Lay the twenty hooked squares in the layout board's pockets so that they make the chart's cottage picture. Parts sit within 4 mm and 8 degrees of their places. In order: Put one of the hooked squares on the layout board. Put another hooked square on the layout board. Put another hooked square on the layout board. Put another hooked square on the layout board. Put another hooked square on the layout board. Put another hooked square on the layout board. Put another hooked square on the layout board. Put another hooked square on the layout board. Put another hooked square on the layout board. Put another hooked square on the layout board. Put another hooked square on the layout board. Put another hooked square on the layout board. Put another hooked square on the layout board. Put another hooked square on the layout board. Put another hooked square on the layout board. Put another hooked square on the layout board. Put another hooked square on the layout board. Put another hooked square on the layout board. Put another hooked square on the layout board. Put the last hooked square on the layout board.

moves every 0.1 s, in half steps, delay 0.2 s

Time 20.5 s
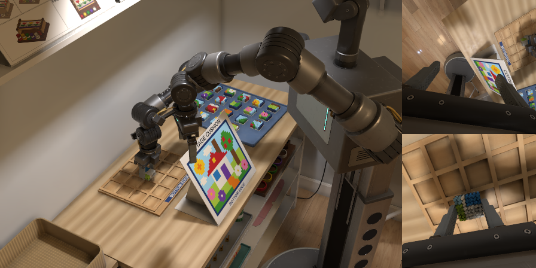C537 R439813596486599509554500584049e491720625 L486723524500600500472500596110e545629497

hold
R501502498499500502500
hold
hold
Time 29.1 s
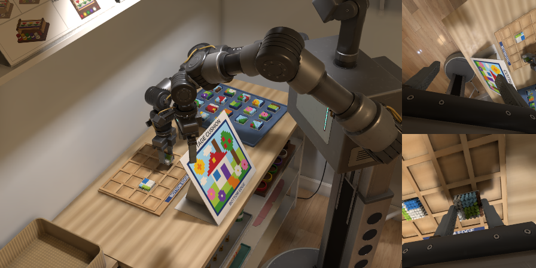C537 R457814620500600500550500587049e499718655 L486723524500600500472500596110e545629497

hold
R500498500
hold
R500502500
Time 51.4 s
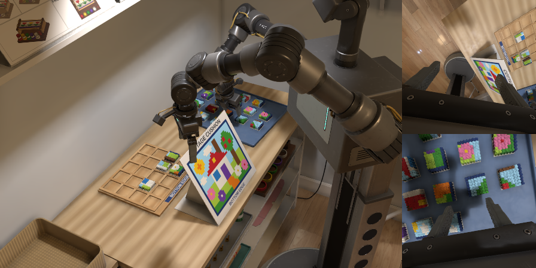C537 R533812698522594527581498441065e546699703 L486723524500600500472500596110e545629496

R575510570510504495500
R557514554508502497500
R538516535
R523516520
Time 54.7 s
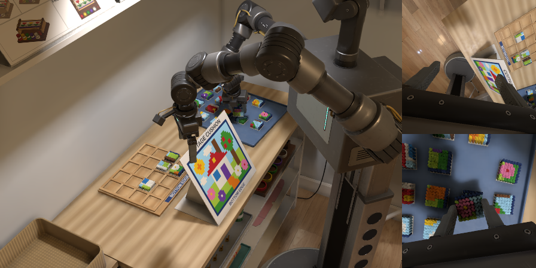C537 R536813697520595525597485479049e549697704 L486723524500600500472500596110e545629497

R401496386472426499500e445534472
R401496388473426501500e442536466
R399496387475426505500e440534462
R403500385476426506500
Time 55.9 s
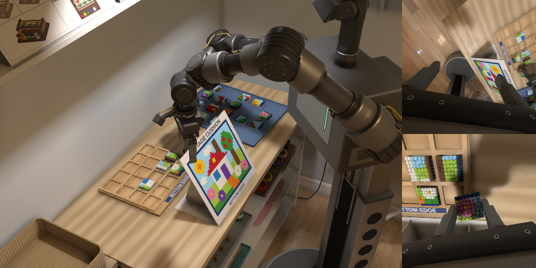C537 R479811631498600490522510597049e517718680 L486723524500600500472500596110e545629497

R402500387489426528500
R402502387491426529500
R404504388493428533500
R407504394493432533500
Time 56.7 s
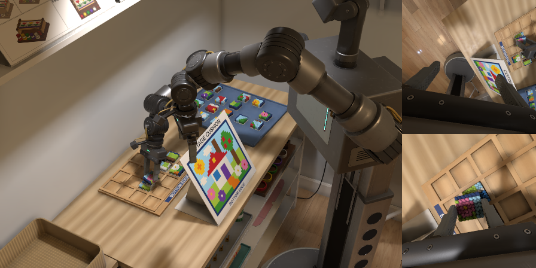C537 R442812588483593467429511569049e497723647 L486723524500600500472500596110e545629497

R469512465498478514500
R483510483499490507500
hold
hold
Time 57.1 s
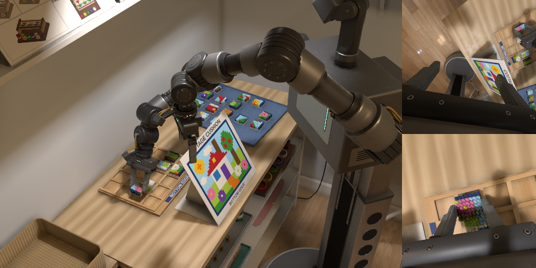C537 R432814576479590462413501550049e493724633 L486723524500600500472500596110e545629497

hold
hold
hold
R502514501
R502528501
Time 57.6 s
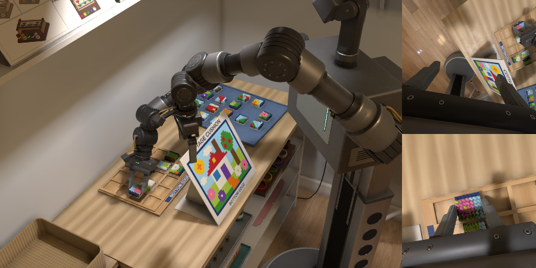C537 R431815576478590462413500549049e493724632 L486723524500600500472500596110e545629497

R503534500
R502526501
R500516500
R500510500500500500510
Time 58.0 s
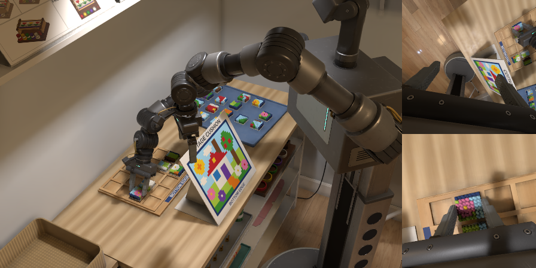C537 R431820576479590462413500549049e494727630 L486723524500600500472500596110e545629497

R500506500500500500504
hold
R502502501
hold
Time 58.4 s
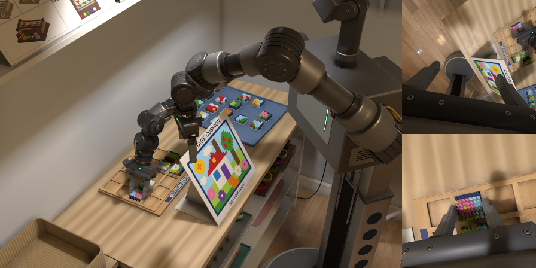C537 R431821576479590461413500549055e494728628 L486723524500600500472500596110e545629497

R502492501
R500482500
R500466500
R503458503
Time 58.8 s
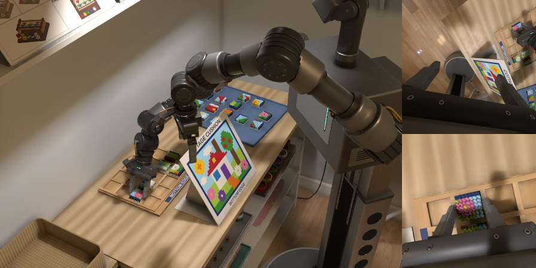C537 R431821576479590462413500549053e494728629 L486723524500600500472500596110e545629497

R513460516501500498500
R527474539504500498512
R543484563505500497500
R554488581504502495500
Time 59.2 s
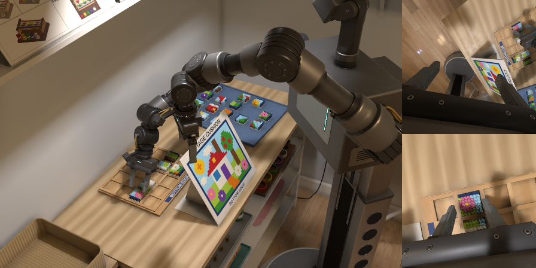C537 R433814578479590462413500549053e494724634 L486723524500600500472500596110e545629497

R568492598505502494500
R578494609507502495500
R581494614507502495500
R582494616507502495500
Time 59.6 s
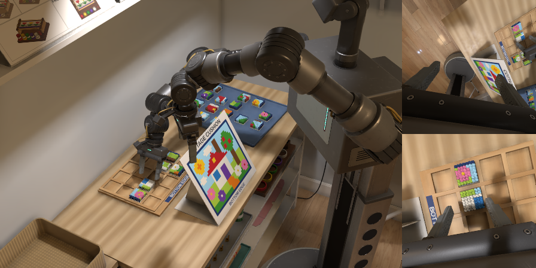C537 R444812594481592466413500550065e498721652 L486723524500600500472500596110e545629496

R581496617507502492500
R582498616507502492500
R581498617508502494500
R582500616508500494500
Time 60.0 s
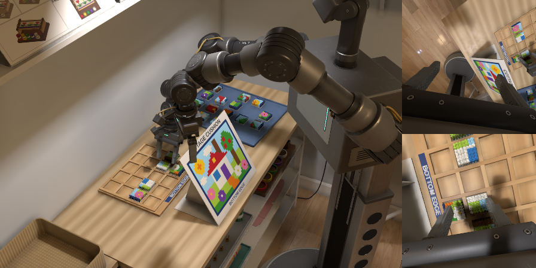C537 R460811617483594471414501552065e510716672 L486723524500600500472500596110e545629496

R581500617508500494500
R581500617508502494500
R583500619507502495500
R581500614507502495500
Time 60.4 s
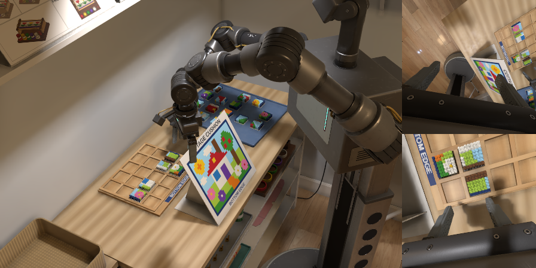C537 R475811640486596476415501552065e523711688 L486723524500600500472500596110e545629496

R581500617508502494500
R580500616508502494500
R583500619508502494500
R581502617507504495500
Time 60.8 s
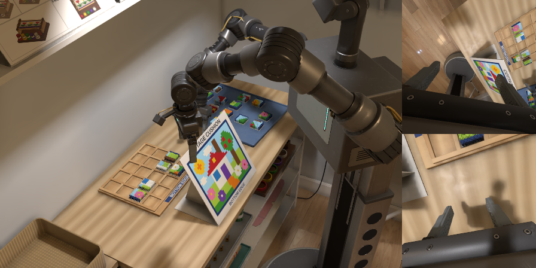C537 R491811662489598481416501554065e538703698 L486723524500600500472500596110e545629496

R581502617507504495500
R581502617507502495500
R581502617510502495500
R584504617510502495500
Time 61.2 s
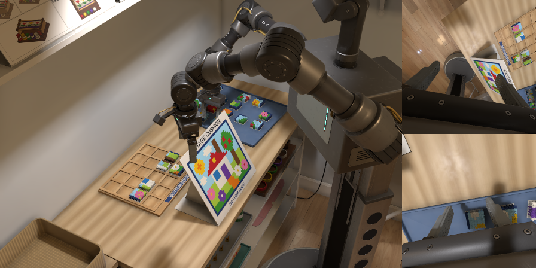C537 R509811688493599486417501555065e552693705 L486723524500600500472500596110e545629496

R583504619508502497500e538478511
R583504619507502495500
R581504617507502495500
R581506614510502495500
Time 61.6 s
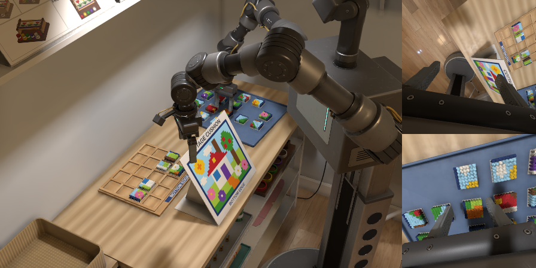C537 R523812708495599491417501556065e558689707 L486723524500600500472500596110e545629497

R578508612510502495500
R572510604508502497500
R561510589505502497500
R551512573505502497500
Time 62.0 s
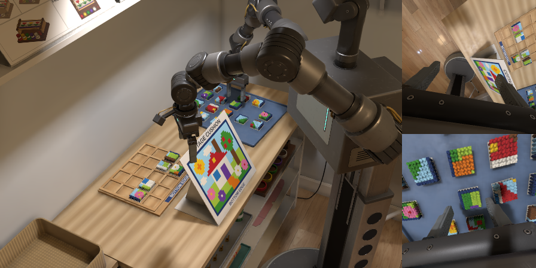C537 R538814730498600496418501557065e561688707 L486723524500600500472500596110e545630497

R537514553
R524514536
R513510519503500500500
hold
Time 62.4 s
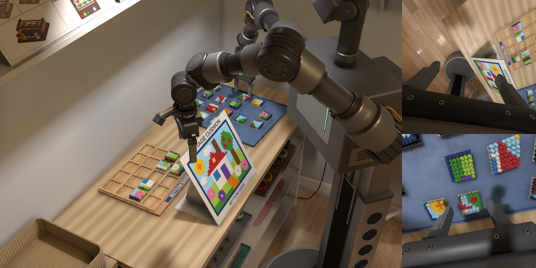C537 R547816744500600499419501558065e558693707 L486723524500600500472500596110e545630497

hold
R501498498
hold
hold
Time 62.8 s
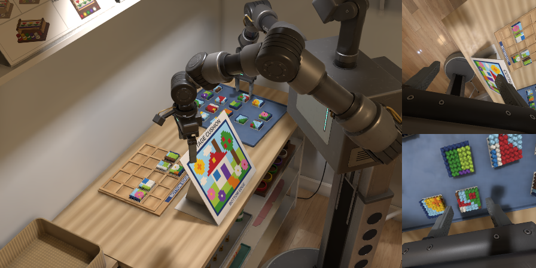C537 R548817745500600500419500558065e557695706 L486723524500600500472500596110e545630497

R498514499
R498528499
R498534499
R500530500
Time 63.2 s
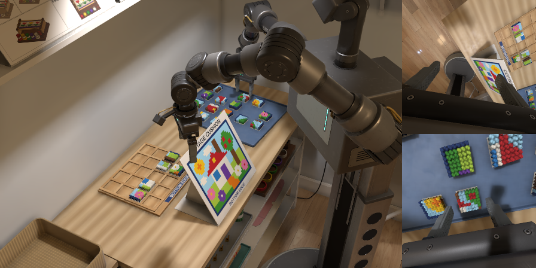C537 R548818745500600500419500558065e557696706 L486723524500600500472500596110e545630497

R500522500
R501514498500500500460
R501506498500500500460
R501502498500500500460
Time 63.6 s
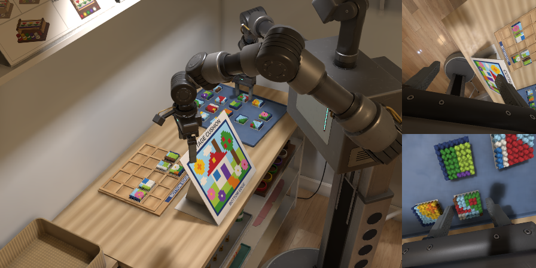C537 R548824745500600500419500558065e553703705 L486723524500600500472500596110e545630497

R500500500500500500460
R500498500500500500490
R500492500500500500490
R500484500502500501490
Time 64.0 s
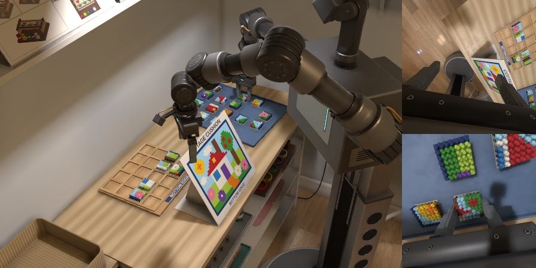C537 R548825745500600500419500558049e553704704 L486723524500600500472500596110e545630497

R500468500
R498456496500502500500
R487456484500506500500e518448507 Le500498500
R471468467500512500500e510454503
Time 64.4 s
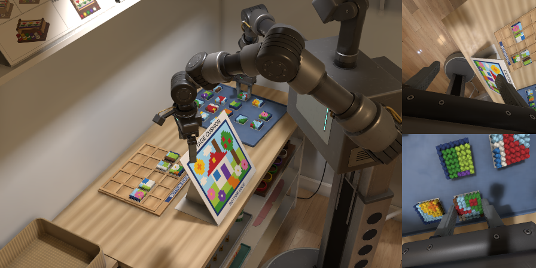C537 R548821745500600501419500558049e554700705 L486723524500600500472500596110e545630497

R453478447500518500500e507464504
R435484428497524500500
R421488414498530499500
R412488403500534500500
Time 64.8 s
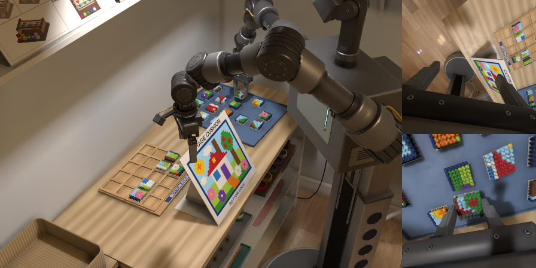C537 R542815738500600500424499565049e557691707 L486723524500600500472500596110e545629497

R407490396500536500500
R407492394500536500500
R407496394498536499500
R407496396500536500500
